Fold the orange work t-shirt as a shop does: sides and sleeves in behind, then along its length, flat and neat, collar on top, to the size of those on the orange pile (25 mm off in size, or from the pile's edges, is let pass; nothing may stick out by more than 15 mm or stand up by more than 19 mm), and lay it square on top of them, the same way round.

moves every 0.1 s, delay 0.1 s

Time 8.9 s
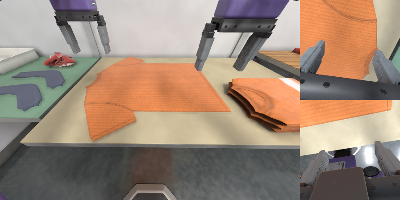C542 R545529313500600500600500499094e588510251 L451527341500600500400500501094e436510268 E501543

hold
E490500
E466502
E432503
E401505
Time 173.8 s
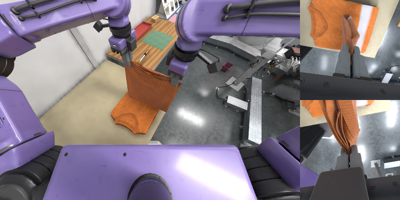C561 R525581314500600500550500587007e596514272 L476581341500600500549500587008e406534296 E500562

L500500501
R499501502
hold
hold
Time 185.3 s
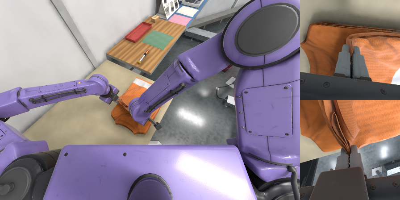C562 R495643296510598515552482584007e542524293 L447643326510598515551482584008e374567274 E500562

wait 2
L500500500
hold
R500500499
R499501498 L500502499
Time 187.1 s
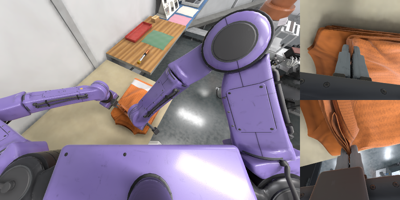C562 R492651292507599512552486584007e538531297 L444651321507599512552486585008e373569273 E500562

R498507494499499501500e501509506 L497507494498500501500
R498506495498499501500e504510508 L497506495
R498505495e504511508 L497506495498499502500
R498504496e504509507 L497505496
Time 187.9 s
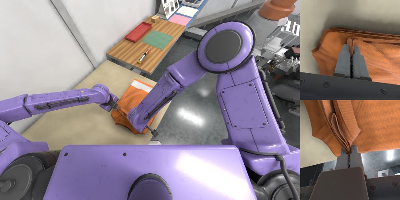C562 R491654289506599510552489585007e539535300 L443654318506599510551488585008e372570272 E500562

hold
L499502499
hold
R499501499499500500509 L499501499499500500514
R499499498 L499500498498500501508
R498497498498500501510 L498498497497500502511
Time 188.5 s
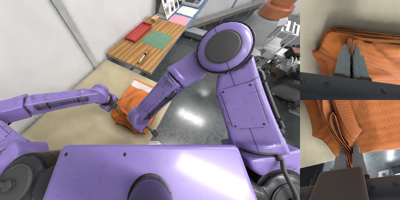C562 R491654289505599509552489585017e539535300 L443654318506599509551489585021e372570272 E500562

R497496496497500502500 L498496496497500502500
R497497494495500503509 L498497494496500503510
R495499492495500503500 L497498492495500503500
R494500491494500503510 L496499490494500503510
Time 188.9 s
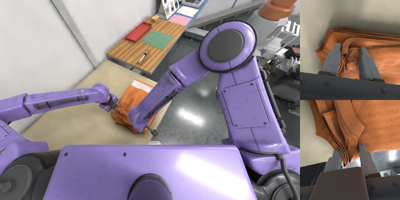C562 R490653287503600505552494585036e542536302 L442653316503600506551494586036e373569273 E500562

R492500490494500504500 L494500489494500504500e500501502
R492500489493500504500 L493501487493501504500e501502501
R491500487494500504500 L493501485493501504500
R491501486494500504500 L493501485494500504500
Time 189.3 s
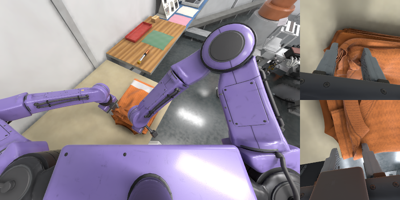C562 R488654284499600498552502585046e544539303 L440654313499600498552502586046e373569273 E500562

R490501485495500504500 L493501484495500504500
R490501485495500503500 L493501483495500503500
R490500485495500503500 L492500483495500503500
R490500485494500503500e502511505 L492500484494500503500
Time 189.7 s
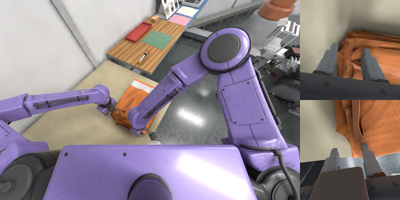C562 R484654279495600492552509585046e543541304 L438654307495600492552509585046e372569272 E500562

R490500485494500503500e502511505 L492500484494500503500
R490500486495500503500e502511505 L492500484494500503500
R491498486494500504500e505509505 L493498485494500504500
R492494487493500505500 L493495486493500505500
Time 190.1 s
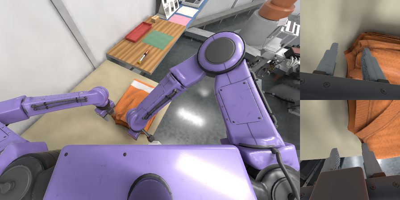C562 R481654274492599486551516584046e544544306 L435654302492599486551516584046e372569270 E500562

R494487489492500505500 L494488489492500505500
R495480492491500506500 L495480492490500506500
R498473496490500506500 L498472497490500506500
R502468502490500506500 L501467502490500506500
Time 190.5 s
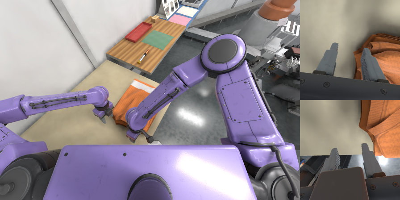C562 R479649271486596477550527582046e551546308 L433649298486596477550527582046e373567273 E500562

R506465509491500505500e544505505 L506464509491500505500
R508466513493500504500e542504503 L509466514493500504500
R507476511 L508476512496500503500
hold
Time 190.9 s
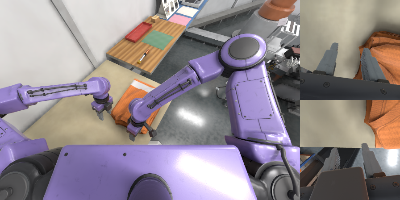C562 R480638274480593468548538579046e564547309 L435638301481593468548537579046e377560279 E500562

hold
L499499500
hold
R501500501500500500505 L500500500500500500505
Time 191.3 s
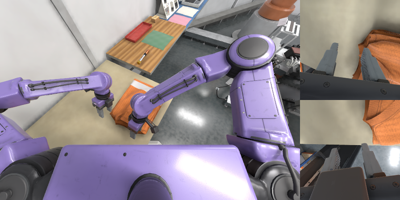C562 R481636274480592467548539579046e565547309 L435636302480592467548539579046e378560280 E500562

R504499505500500501500 L500499502500500499500
R509497512502500502505 L497497505500499498504
R513496520503500502500 L494495509500499496500
R517495525505499503505 L492494511500499495505
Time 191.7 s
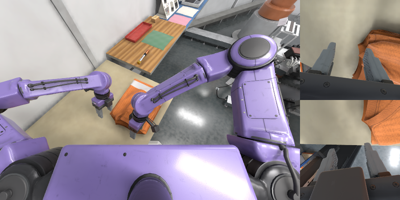C562 R483636277479592468547538579056e569546308 L435636303481592467548538579055e377560278 E500562

R521494529505499503500 L492494514500499494500e492507489
R524494531506499503505e536500492 L491495517500499493505e492507490
R527495532506499504500 L490495519500498492500
R529495533507499504504 L490495521501498492505
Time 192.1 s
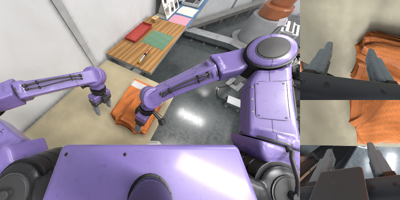C562 R490634286476593473545535582066e580546306 L432634308489594467550534580065e375562275 E500562

R530495533507499504500 L489495523501498492500
R532495533508499504505 L489495525501498492505
R535497532508499504500 L489496527501498491500
R537497532508499505505e546510477 L489497528501497490504
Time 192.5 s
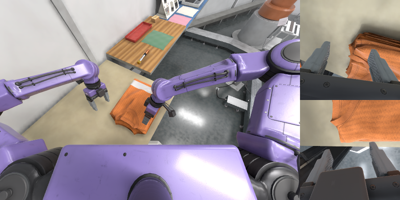C562 R500632298471594481543531585075e594546300 L428632316499594467551529581075e374562274 E500562

R538498530508498505500e545513475 L489498530501497490500
R539499529508499505505e542516473 L489499531501498490505
R539501526509499505500 L489500532501498490500
R539502524509499505505 L489502531501498490505
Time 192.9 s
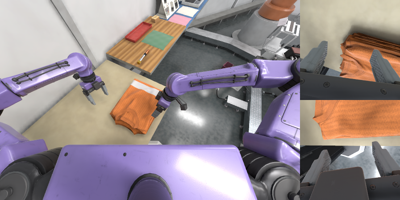C562 R513631308465593489539525588085e609551291 L425631326511594468551522583084e374563275 E500562

R539503521509499505500 L489502531501497490500
R538503519508499505504 L490503531501497490505
R538504516508499505500 L490504531501498491500
R536505513508499505500 L491505529501498491500
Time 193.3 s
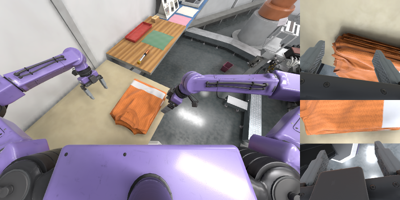C562 R526632315459591498537518591094e621557279 L421632337523592469551516584094e377564279 E500562

R535506510509499504500 L492506527501498491500
R533507507508499504500 L493506525501497490500e508509513
R531507504508499504500 L494507524501497491500e508512512
R528508501507499504500 L494508522501498491500e509511512
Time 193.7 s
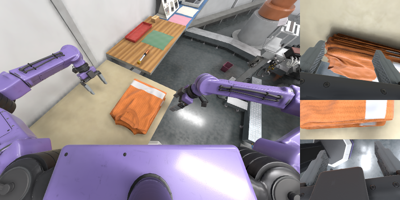C562 R537634318454589506535511593094e629563266 L418634346533589470551510586094e380567284 E500562

R526508499507499504500 L495508519501498492500
R524508497507499504500 L495508517501498492500
R521508496506499504500 L496508515501498493500
R519508494506499504500 L496508512501498493500
